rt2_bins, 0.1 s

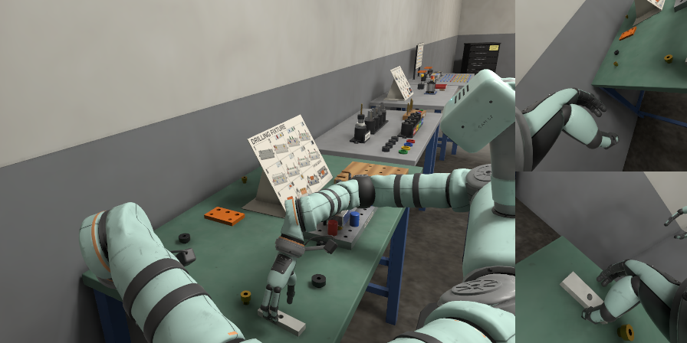R 455 128 38, 0 0 -100, 14 99 0, 50, tips 12 8 104, 20 70 106, 6 71 105. L 571 398 193, 0 0 -100, -86 50 0, 40, tips 13 -13 105, 20 -66 105, 6 -66 105. Base. Camera 149 703 589, 49 -80 -34, -86 -51 -4

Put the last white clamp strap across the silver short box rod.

0 128 129 124 128 128 128 109 128 131 128 128 126 128 128 125 128 128 128 128 128 128 128 127 128 128 128 128 128 128 128 128 128 128 128 128
